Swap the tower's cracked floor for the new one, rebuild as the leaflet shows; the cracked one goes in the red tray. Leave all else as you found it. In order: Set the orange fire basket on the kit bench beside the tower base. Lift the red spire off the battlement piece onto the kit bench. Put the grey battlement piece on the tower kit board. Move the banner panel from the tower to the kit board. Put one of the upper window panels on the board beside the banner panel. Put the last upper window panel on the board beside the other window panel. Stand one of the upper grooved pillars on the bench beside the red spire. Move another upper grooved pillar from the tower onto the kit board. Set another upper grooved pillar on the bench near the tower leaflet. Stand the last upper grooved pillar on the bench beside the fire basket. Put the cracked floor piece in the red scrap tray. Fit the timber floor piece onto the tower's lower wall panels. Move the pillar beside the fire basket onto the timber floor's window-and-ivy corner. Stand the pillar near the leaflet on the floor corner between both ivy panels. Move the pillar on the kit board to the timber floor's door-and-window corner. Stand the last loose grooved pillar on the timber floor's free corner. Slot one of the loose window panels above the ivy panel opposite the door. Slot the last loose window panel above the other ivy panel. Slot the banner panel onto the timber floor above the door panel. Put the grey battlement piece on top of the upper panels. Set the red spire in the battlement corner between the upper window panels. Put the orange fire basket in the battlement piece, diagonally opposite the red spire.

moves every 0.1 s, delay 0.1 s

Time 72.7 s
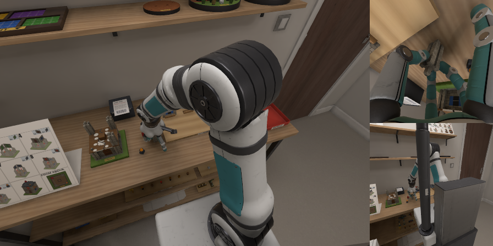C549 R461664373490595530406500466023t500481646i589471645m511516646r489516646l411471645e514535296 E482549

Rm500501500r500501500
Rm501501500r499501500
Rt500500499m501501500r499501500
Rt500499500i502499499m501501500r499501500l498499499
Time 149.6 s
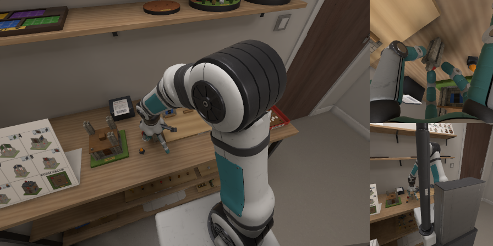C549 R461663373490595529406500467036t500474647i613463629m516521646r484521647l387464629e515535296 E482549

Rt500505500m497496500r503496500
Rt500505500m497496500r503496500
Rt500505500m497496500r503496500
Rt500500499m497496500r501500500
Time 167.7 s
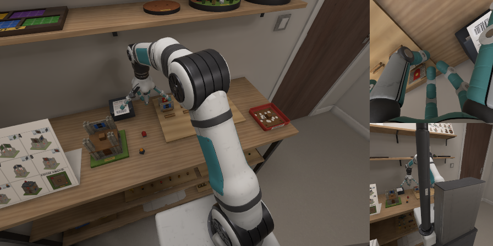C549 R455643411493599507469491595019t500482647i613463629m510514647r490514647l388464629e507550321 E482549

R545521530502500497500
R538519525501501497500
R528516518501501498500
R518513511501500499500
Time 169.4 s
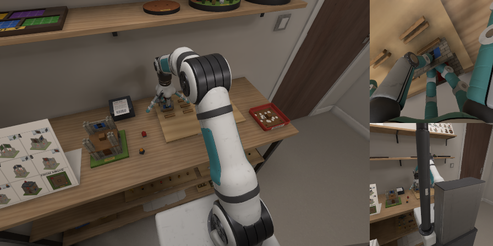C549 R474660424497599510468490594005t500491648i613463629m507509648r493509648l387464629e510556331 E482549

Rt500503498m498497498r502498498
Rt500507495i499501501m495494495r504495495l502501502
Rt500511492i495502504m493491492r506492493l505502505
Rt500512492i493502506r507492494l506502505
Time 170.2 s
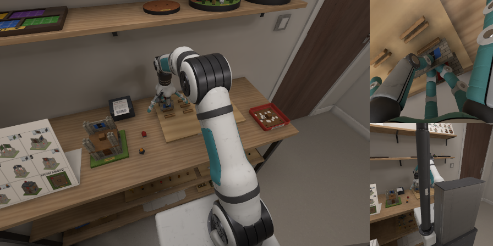C550 R474658424497599510468490594003t500493646i604466637m506508647r493508647l396466637e510556330 E482549

R501489499500499500500i494502504l506502504
R500492498i496501502l506502504
R499492497500498500500i495502503l507502504
R497491494500497500500
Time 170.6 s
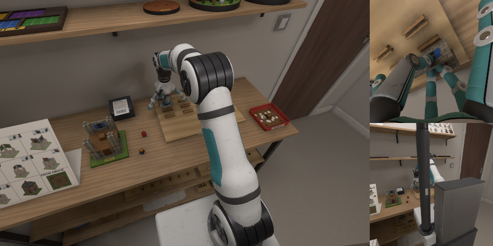C550 R473654423497599510467490594003t500493646i597468641m506508647r494508647l403469642e511554329 E482549

R493489491500495500500i495502503
R488487485500492500500i496501502l504501502
R483484480500489500500
R476479473500484499500
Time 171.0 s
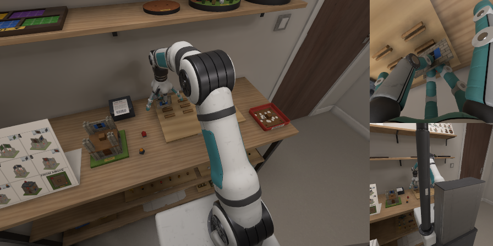C550 R468649417496599509456490589003t500493646i592470644m506508647r494508647l408470644e510551324 E482549

R470477466499479499500i498501501l502501501
R464473461499475499500
R461471458499473499500
R460470457499472500500i498501501l501500500
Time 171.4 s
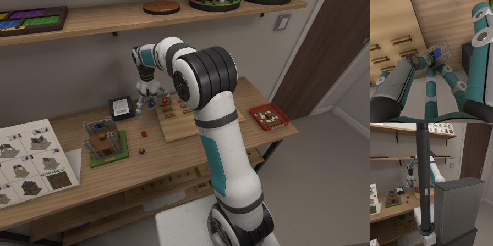C549 R452638402495600507428492569003t500493646i591471645m506508647r494508647l410471645e507545315 E482549

R461472459499473500500
R465476465499476500500
R469479470499480500500
R472482475499483500500
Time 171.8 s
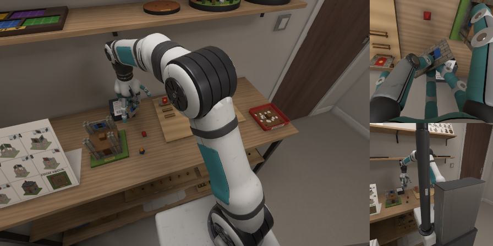C549 R436628386494600504408493539003t500493646i590471645m506508647r494508647l411471645e504542308 E482549

R474484477500484501500
R475485478500484501500
R474485478500483501500
R470488477499481500500
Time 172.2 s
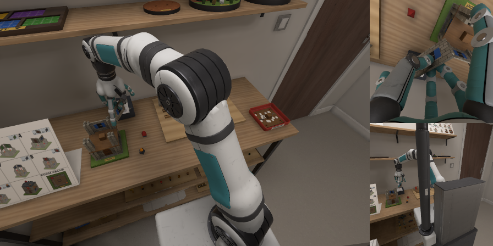C549 R424622377493600502401492515003t500493646i590471645m506508647r494508647l411471645e501542305 E482549

R466489475499479501500t500510494m493491493
R462493473499478501500
R460496472500478501500
R461502475500481501500
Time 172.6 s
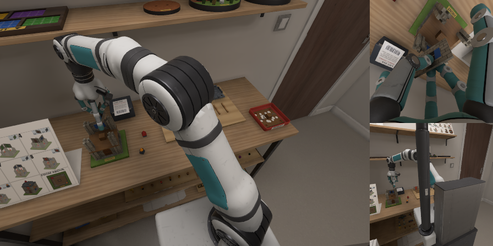C549 R408619366492600499402492483003t500493646i590471645m506508647r494508647l411471645e493546304 E482549

R466505478500485501500
R474506483500491501500
R483505488500496501500
R492502494
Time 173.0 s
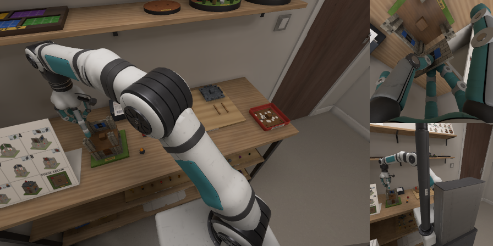C549 R396622358492600498406492468003t500493646i590471645m506508647r494508647l411471645e486551304 E482549

hold
R502499499
hold
hold
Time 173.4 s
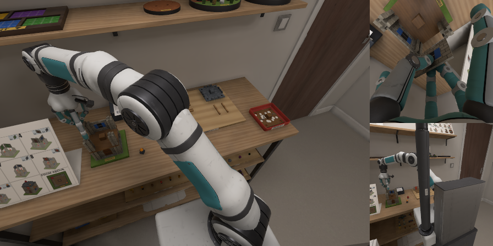C549 R395622358491600497406491468003t500493646i590471645m506508647r494508647l411471645e486551304 E482549

hold
R501500500
R501503499
R501505499
R501505499
R501504499501500500500
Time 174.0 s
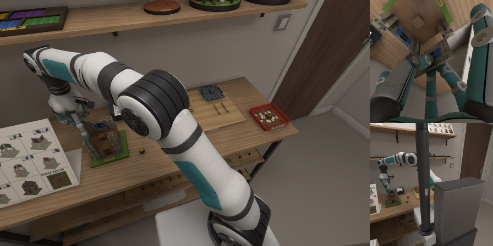C549 R395624358491600498406491468003t500493646i590471645m506508647r494508647l411471645e485551304 E482549

R501504499501500499500
R501504499
R501505499
R502505499
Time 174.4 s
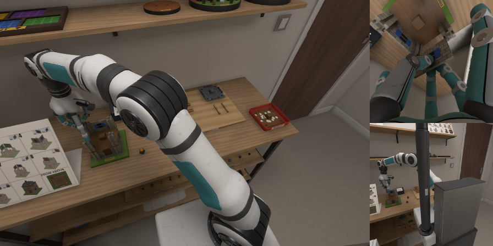C549 R395626358492600498406492468003t500493646i590471645m506508647r494508647l411471645e485551304 E482549

R502505499
hold
R501500500
hold
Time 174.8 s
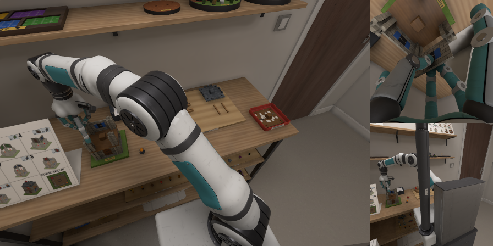C549 R395628358492600498406492468003t500493646i590471645m506508647r494508647l411471645e485552304 E482549

hold
R501507499
R502516499
R502523499
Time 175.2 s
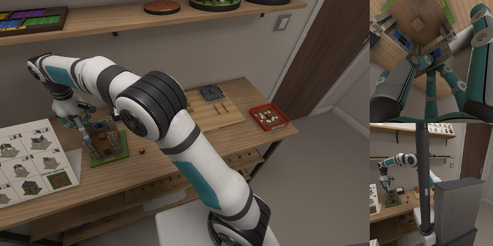C549 R394631358492600498406492468003t500493646i590471645m506508647r494508647l411471645e484552305 E482549

R502523499
R501521499
R501517499501500500500
R501511499
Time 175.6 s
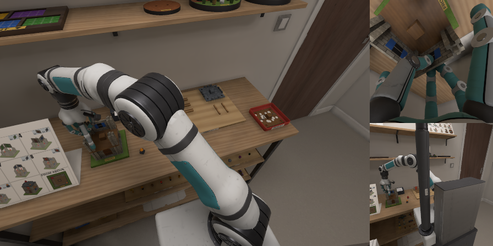C549 R395641358492600498406492468003t500493646i590471645m506508647r494508647l411471645e483554305 E482549

R502506499
R502502499
hold
hold
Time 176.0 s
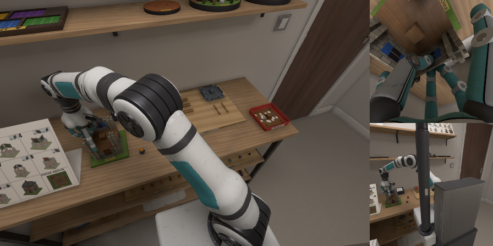C549 R395643358492600499406492468003t500493646i590471645m506508647r494508647l411471645e483554305 E482549

Rt500505497m496495497r504496497
Rt500499500m500499500r500499500
Rm500501500r500501500
Rm500501500r499501500
R501499499t500500499m500501499
Rt500499499m501501499r499501499
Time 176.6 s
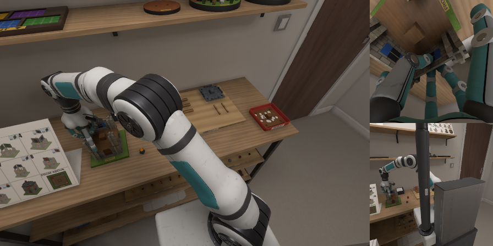C549 R395643358493600499406493468006t500491647i590471645m507509647r492510647l411471645e483554305 E482549

Rt500495500i502499499m503503500r498504500l498500499
R502497500t500490500i512496493m503505500r497505500l488496494
R502492500t500493500i515495491r498504500l487496492
R502487500t500496500i514495491l487496492
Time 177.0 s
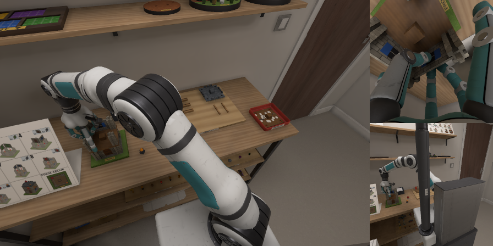C549 R395642358493600499406493468018t500483646i598468641m510513647r490513647l402468641e483554305 E482549

R501487499i512496491l488496491
R501489499i509497492l490497492
R502491500i507498494l492497493
R503491501500501500500
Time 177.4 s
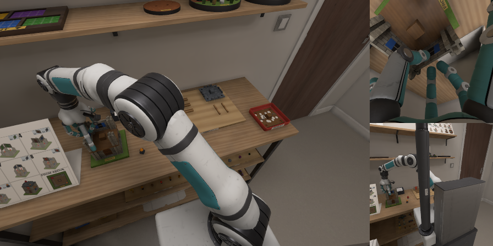C549 R395638358493600499406493468020t500482646i610464631m510514647r490514646l390464632e484553305 E482549

R506491503500503500500
R509491506500504500500
R514490511500506500500
R519489516500509500500
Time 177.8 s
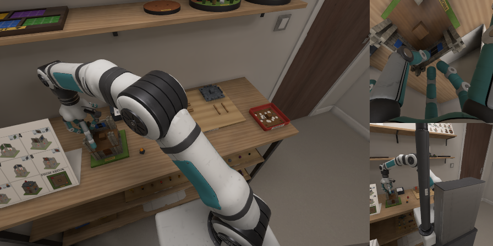C549 R398634361493600499404493473020t500482646i613464629m510514647r490514646l388463629e486551305 E482549

R527489523500514500500
R533489529500519500500
R537491534500522499500
R538494535500522499500
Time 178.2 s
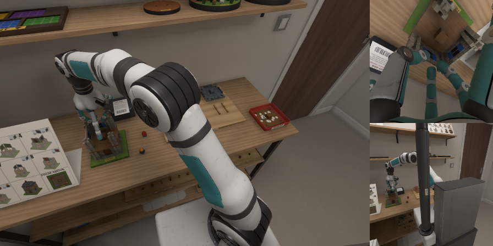C549 R411630373493600501400493499020t500482646i613464629m510514647r490514646l388463629e492548308 E482549

R535499533500520500500
R531501530500519500500
R529503528500517499500
R529505528500517500500
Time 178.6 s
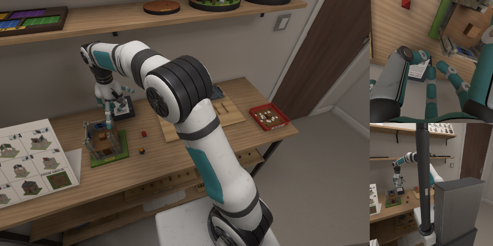C549 R424631387494600503404494528020t500482646i613464629m510514647r490514646l388463629e497548312 E482549

R531508531500518500500
R533510534501519500500
R535513537501521500500
R538515539501523500500
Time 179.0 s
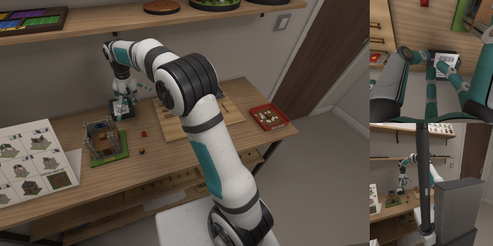C549 R438636402495600505416493554020t500482646i613464629m510514647r490514646l388463629e500550318 E482549

R541518542501525501500
R543520544501526501500
R543521544501526501500
R541521542501524501500
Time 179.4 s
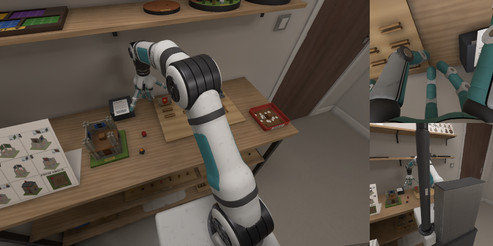C549 R456645420496600507443492582020t500482646i613464629m510514647r490514646l388463629e504556328 E482549

R535518536501521501500
R529516530501517501500
R521514521501511500500
R514512513501507500500
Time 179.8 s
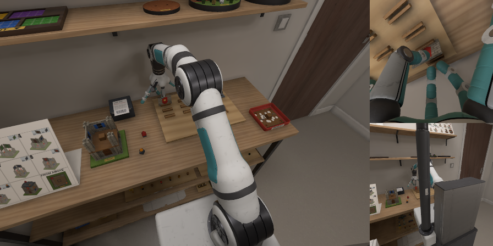C550 R469653434497600508466491594020t500482646i613464629m510514647r490514646l388463629e507564337 E482549

R507506506
hold
hold
hold
R501499499
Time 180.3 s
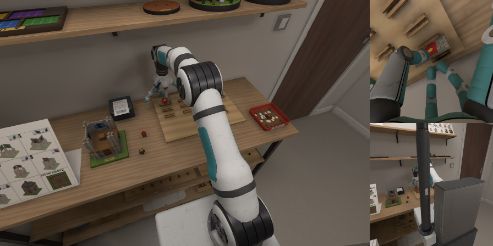C550 R470654435497600509468490594020t500482646i613464629m510514647r490514646l388463629e508565338 E482549

hold
R501502499
R501508499
R501512500
R501513500
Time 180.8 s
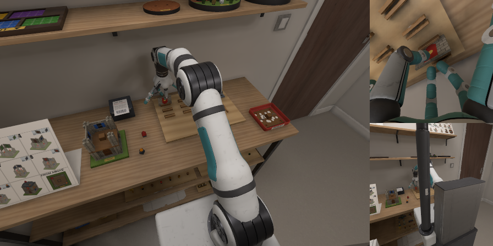C550 R470657435497600509468490594020t500482646i613464629m510514647r490514646l388463629e508566338 E482549

R501510499t500503500m498497500r502497500
R501506499t500505500m497496500r503496500
R501502500m497496500
Rt500505500m497495500r503496500
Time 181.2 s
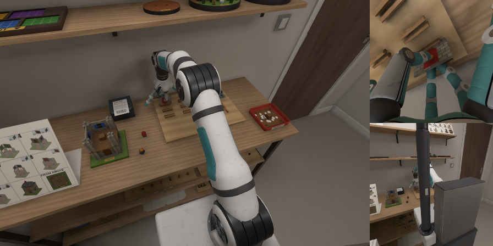C550 R470661436497600509468490594012t500486647i613464629m508511647r492511647l388463629e507567339 E482549

R501499499t500505500m497495500r503496500
Rt500505500m497495500r503496500
Rt500505500m495494501r504495500
Rt500500499m495495501r505494501
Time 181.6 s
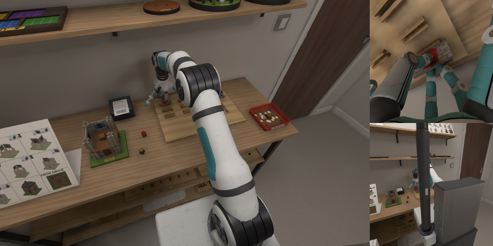C550 R470661435497600509468490594005t500490647i613464629m507508649r493508648l388463629e507567339 E482549

Rt500504497m496496496r504496497l500500501
Rt500508494i495501504m494493492r506493493l504501504
Rt500513493i494502505m492491490r508492491l506502505
R501496499t500511494i494502505r507492492l507503506
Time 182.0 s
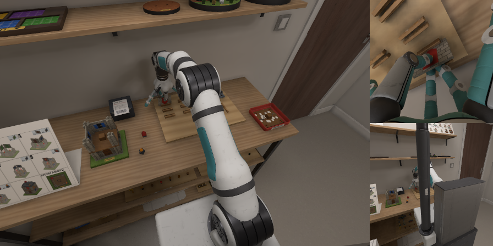C550 R470661435497600509468490594002t500492646i608465633m506507648r494507648l392465634e507567339 E482549

R501490499i494502505l507503506
R501487500i494502505m492490492r507490493l505502503
R501488500i494502504l502501502
R501491499i494502504l502500501
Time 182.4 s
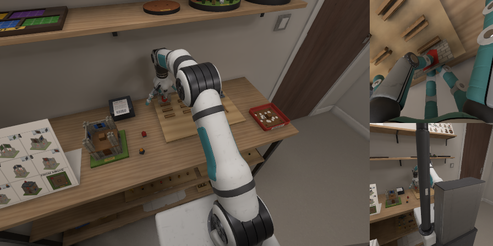C550 R469657436497600509468490594002t500492646i601467638m506507648r494507647l399468639e508566338 E482549

R500492497i493502504r508491493l505501503
R499492494i493502504l504501502
R497492492i493502504l504501502
R494491488i493502504l504501502
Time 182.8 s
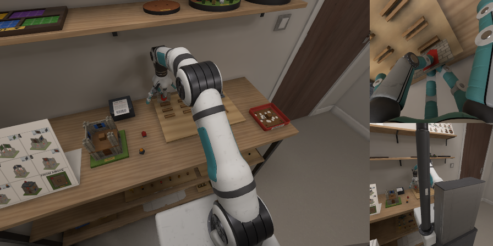C550 R468654434497600509468490594002t500492646i595469642m506507648r494507647l404469642e508564337 E482549

R491490482l505501502
R486487474
R481484465i498501501l504502502
R477480458
